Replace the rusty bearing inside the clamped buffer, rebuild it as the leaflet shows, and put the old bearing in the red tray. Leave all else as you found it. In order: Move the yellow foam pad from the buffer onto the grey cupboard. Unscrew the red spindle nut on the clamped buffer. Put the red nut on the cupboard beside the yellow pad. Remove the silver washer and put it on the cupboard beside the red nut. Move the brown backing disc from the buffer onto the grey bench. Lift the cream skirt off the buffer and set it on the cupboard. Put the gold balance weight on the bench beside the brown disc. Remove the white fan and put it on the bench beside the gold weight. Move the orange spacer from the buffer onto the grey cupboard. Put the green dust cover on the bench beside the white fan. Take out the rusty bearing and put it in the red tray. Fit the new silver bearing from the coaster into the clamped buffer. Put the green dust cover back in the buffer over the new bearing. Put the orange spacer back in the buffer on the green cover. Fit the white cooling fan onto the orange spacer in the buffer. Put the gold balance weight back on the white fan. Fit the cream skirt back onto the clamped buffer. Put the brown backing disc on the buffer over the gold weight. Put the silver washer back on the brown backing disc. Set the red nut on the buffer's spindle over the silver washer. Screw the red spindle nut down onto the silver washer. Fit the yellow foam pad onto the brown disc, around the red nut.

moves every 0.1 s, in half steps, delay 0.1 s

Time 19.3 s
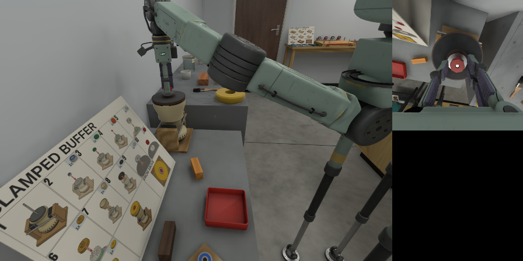C532 R471558422500600500498500600040e520524351

R500500500498604501500
R500500500500606500500
R500500500499606498500
R500500500499606498500
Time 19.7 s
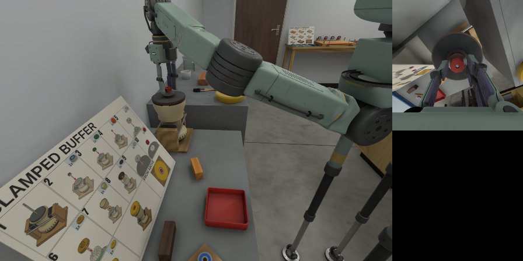C532 R471558422500600500570500571040e519527351

R500500500500604500500
R500500500500606500500
R500500500500606500500
R498500501500608500500
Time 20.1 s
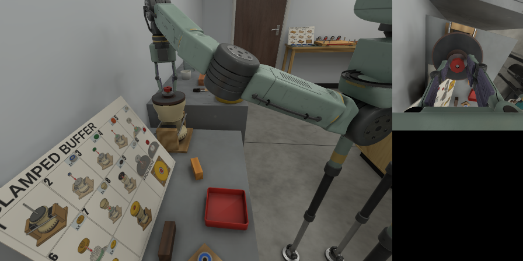C532 R471557422500600499600500500040e518529352

R498500501500606500500e501498502
R500500500500606500500
R502500499500604500500
R500502500499606498500
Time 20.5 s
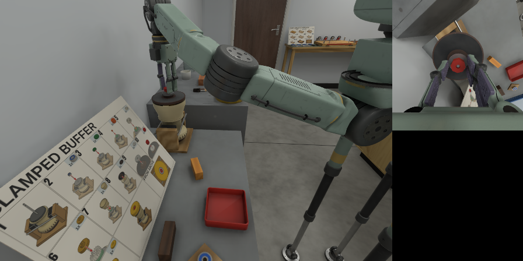C532 R471557422500600500569500428040e518530352

R500500500499604498500
R500500500500606500500e504486498
R500500500500608500500
R500498500500604500500
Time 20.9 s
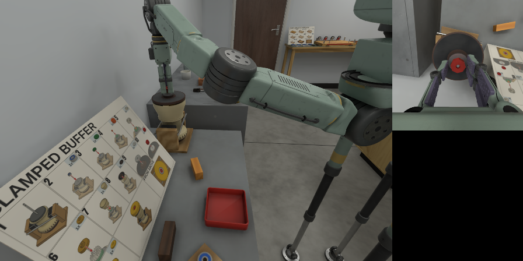C532 R471558422500600500496500400040e517530352

R500502500500598500500
R500500500500560500500
R500498500500520500500
hold
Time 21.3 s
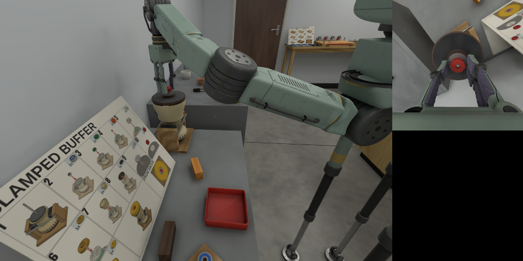C532 R471558422500600500436500423040e517531352

hold
R500500500500500500460
hold
hold
hold
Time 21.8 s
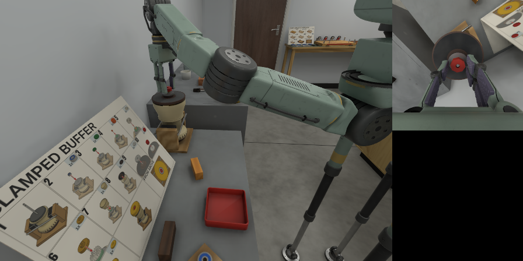C532 R471557422500600500435500424036e517531352

hold
hold
hold
hold
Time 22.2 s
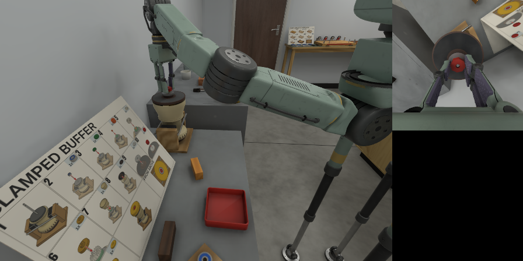C532 R471557422500600500435500424030e517530352

R500500500500492500500
R500500500500456500500
R500500500500416500500
R500500500500396500500
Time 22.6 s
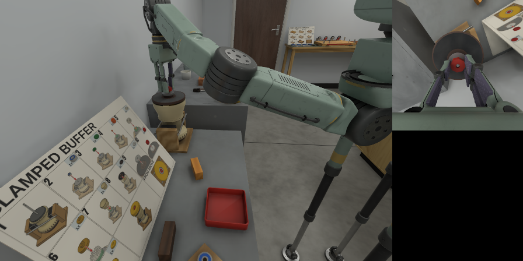C532 R471557422500600500446500416030e517530352

R500500500500392500500
R502500499500396500500
R502500499500394500500
R503500501500396500500
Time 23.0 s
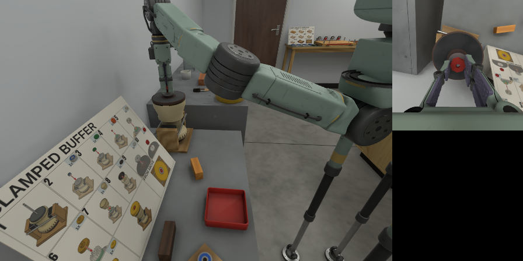C532 R471557422500600500522500402029e518528352

R501500502500396500500
R501500502500394500500
R501500502500392500500
R501500502500394500500
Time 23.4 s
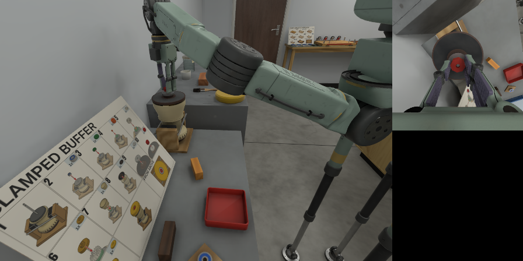C532 R471557422500600500585500447029e519525351

R501500502500394500500
R501500502500394500500
R502500504500396500500e512478502
R502500504498394501500
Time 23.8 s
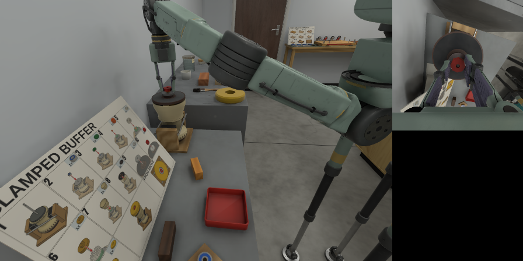C532 R471557421500600500597500524029e521522351

R499500503498394501500
R499500503501394502500e502494499
R499500503501396502500e499502498
R499500503499394503500
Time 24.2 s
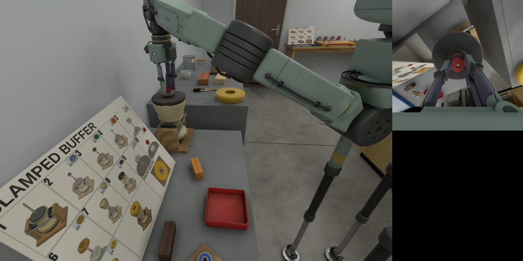C532 R471557421501600500541500591029e522519351

R499500503499396503500e501498502
R499500503499394503500e496504502
R499500503498394501500
R499500503500396500500e499502503
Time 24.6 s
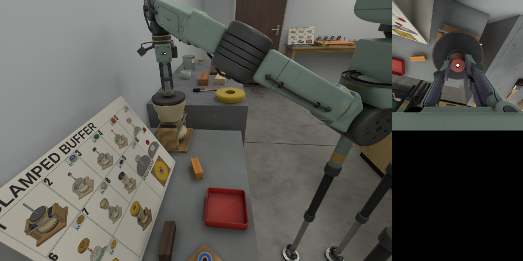C532 R471557422500600500473500596029e522519351

R498500501498392501500
R498500501498394501500e503494503
R498500501500392500500e496504502
R498500501500394500500
